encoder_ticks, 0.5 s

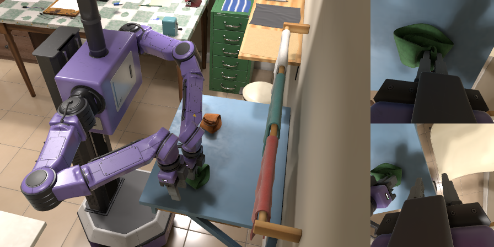R joints 98 85 89 126 -58 -107 80, 429 -338 932, 17 -1 -98, -9 -100 0, 40. L joints 97 -18 69 64 -49 -86 93, 431 -177 815, 0 0 -100, -17 -98 0, 13. Torso joints 683. Base. Camera 648 -963 1865, -21 69 -70, 97 26 -3
3161,3016,3062,3484,1383,830,2963,40,3148,1844,2828,2777,1496,1073,3107,13,683,0,0,2048

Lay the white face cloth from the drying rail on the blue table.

3143,3016,3085,3484,1388,823,2966,40,3028,1857,2970,2754,1367,936,3173,26,680,0,0,2048
